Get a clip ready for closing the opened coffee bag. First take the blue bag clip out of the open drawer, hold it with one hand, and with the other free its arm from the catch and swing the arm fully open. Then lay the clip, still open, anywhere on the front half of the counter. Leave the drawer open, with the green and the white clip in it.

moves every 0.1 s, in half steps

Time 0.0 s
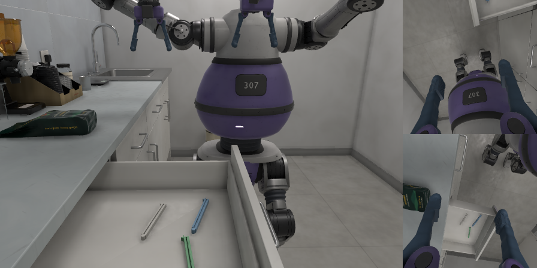C518 R462516496500600500600500502100e410465557 L541513473500600500400500498100e619474479

hold
R499500498
R494500497499506498500
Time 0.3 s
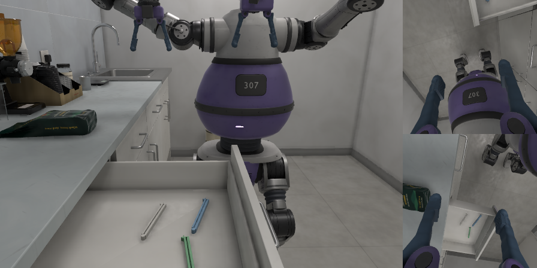C518 R462516496500600500600500502100e410465557 L541513473500600500400500498100e619474479

R486504492495514496500e487528505
R476508486493520492500e479550503
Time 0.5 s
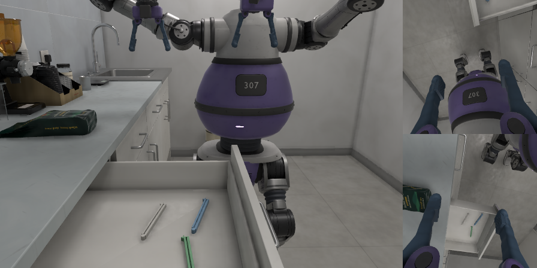C518 R460516495502600498600498497100e408468558 L541513473500600500400500498100e619474479

R471510480492526490500e474562503
R470516475494532489500e472574495
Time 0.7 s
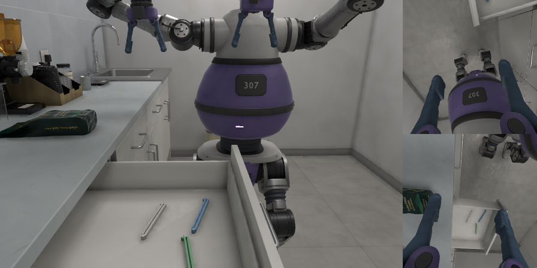C518 R457517493505600495599494488100e405475558 L541513473500600500400500498100e619474479

R474522469494536489500e473586483
R479528461495538487500e477594471
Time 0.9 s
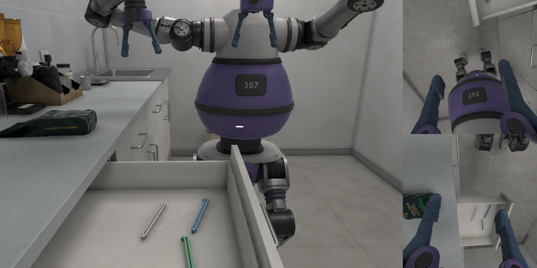C518 R454520490509599492596489474100e402484556 L541513473500600500400500498100e619474479

R489532456498536488500e483594457
R500534450499532489500e492588439
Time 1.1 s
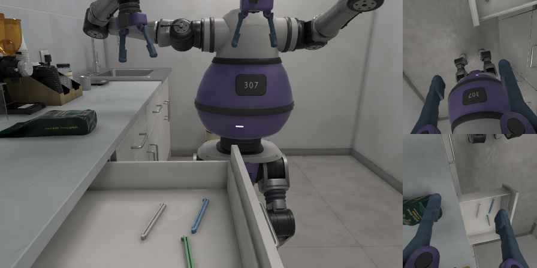C518 R453523485513599490591484461100e401495552 L541513473500600500400500498100e619474479

R511532446499530494500e501584431 Le500502500
R522526445498526496500e510570422
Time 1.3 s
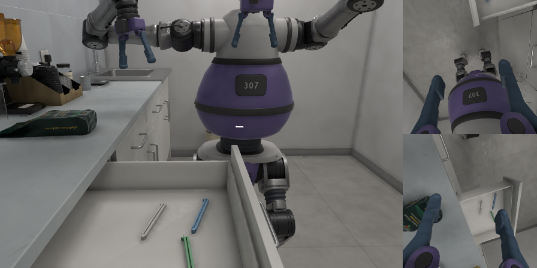C518 R454527479515598488585481451100e401505544 L541513473500600500400500498100e619474479

R532518446499522498500e516552421
R535516451500518500500e521540425
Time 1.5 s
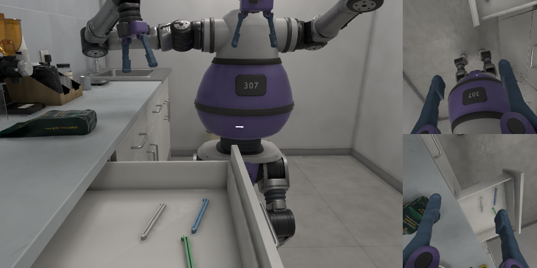C518 R457529473515598487580480443100e402511535 L541513473500600500400500498100e619474479

R534510459497514504500e523526433
R530504468497510504500e520516446
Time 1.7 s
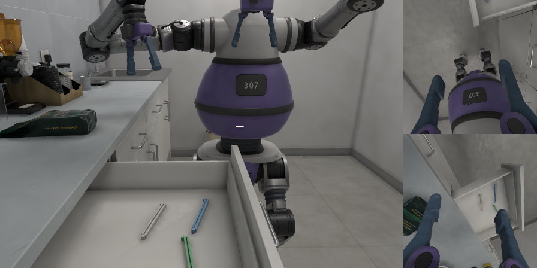C518 R461531468513598485577481439100e405514527 L541513473500600500400500498100e619474479

R522500477497508504500e514508463
R511500487
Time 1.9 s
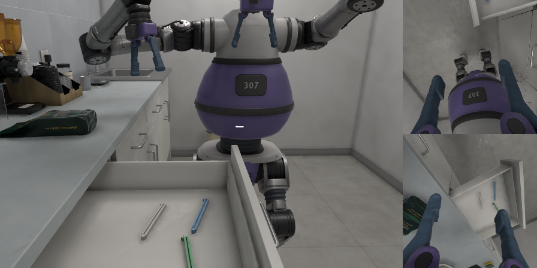C518 R464531465511598484575481437100e407515523 L541513473500600500400500498100e619474479

hold
hold
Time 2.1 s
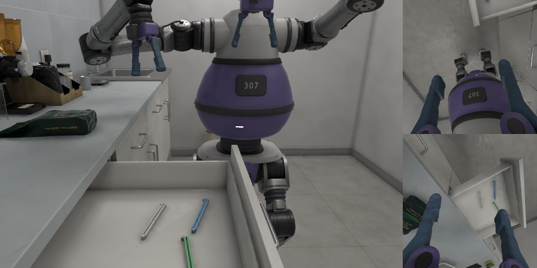C518 R464531464511598484575481437100e407515522 L541513473500600500400500498100e619474479

R502500499499502498460
R510504485501512497460e505498488
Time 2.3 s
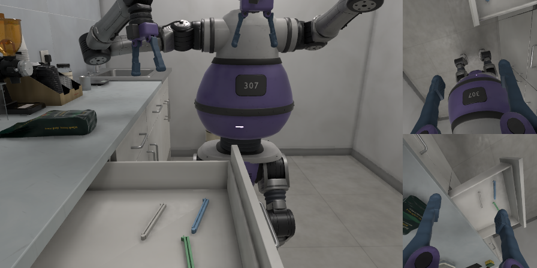C518 R464531464511598484574481436100e407515522 L541513473500600500400500498100e619474479

R519506467505526497460e517496464
R533510443507546496464e527492442
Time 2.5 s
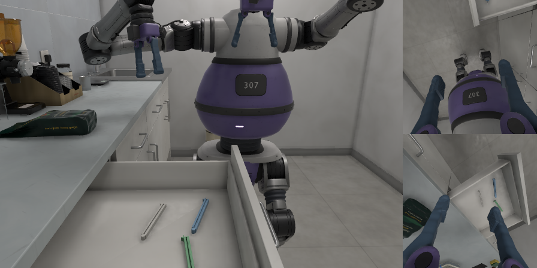C518 R466531461511598485568481429061e409515518 L541513473500600500400500498100e619474479

R543516424508564493500e537486430
R548518417508570493500e544482426
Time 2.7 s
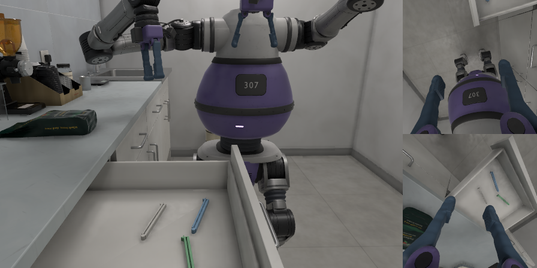C518 R471533453509599486549483414050e413513510 L541513473500600500400500498100e619474479

R547518415508570493500e549484428
R548520417507572492500e556498431
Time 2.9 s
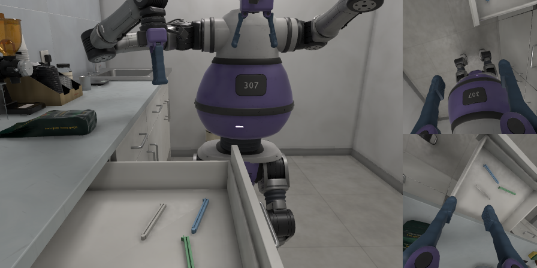C518 R476535444508599487524486404050e418511502 L541513473500600500400500498100e619474479

R548526417505572493500e559504436
R545534421506570494500e561510441
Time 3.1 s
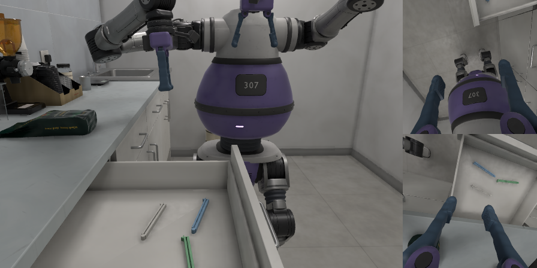C518 R481538434507599488496488401050e425512494 L541513473500600500400500498100e619474479

R544540421504572495500
R541550425504572495500
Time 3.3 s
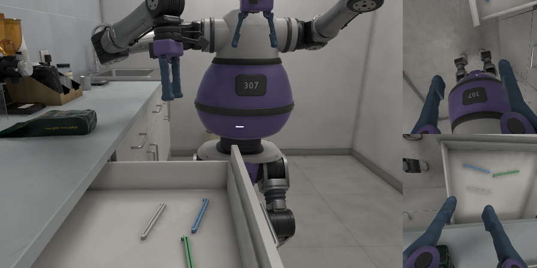C518 R486542426505599489469491405050e432513488 L541513473500600500400500498100e619474479

R540558431504572495500
R536568437504572495500
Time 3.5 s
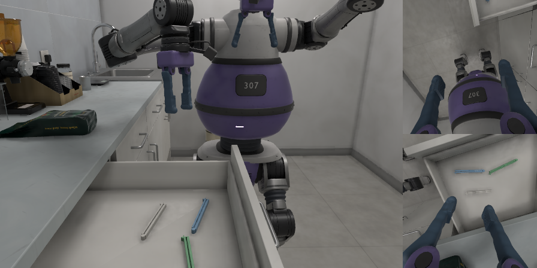C518 R491548418504599490445494417050e440515483 L541513473500600500400500498100e619474479

R531576444502570495500
R527582453502570495500
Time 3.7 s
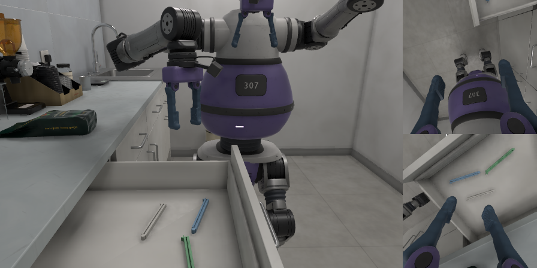C518 R494556412503600491424496435050e446518480 L541513473500600500400500498100e619474479

R522588461503572496500
R518594470501572497500
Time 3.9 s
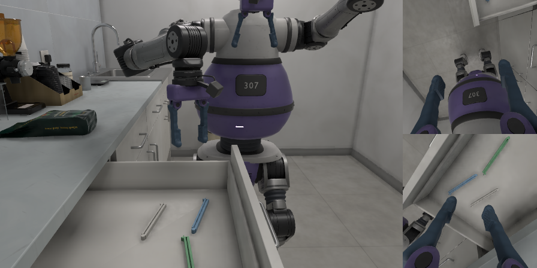C518 R497566407502600492409498458050e452521478 L541513473500600500400500498100e619474479

R513598477501572497500
R509600484501572497500
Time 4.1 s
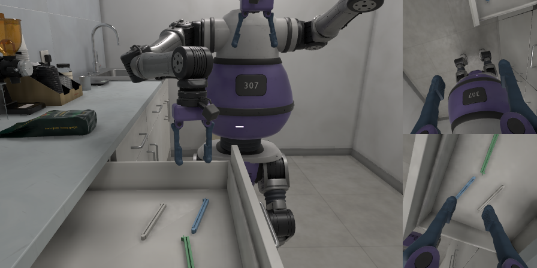C518 R498576405500600492401499484050e457526478 L541513473500600500400500498100e619474479

R506598490501568497500
R503590496501550497500
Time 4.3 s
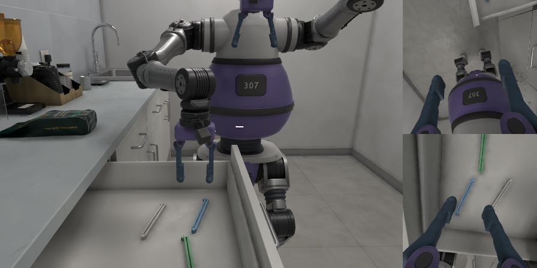C518 R499587403499600493401500510050e462530478 L541513473500600500400500498100e619474479

R502576499500530500500
R500556500498514501500
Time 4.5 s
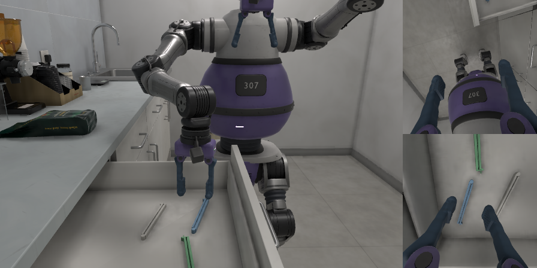C518 R499596403498600494403500522050e465533478 L541513473500600500400500498100e619474479

R500534500
R498516501
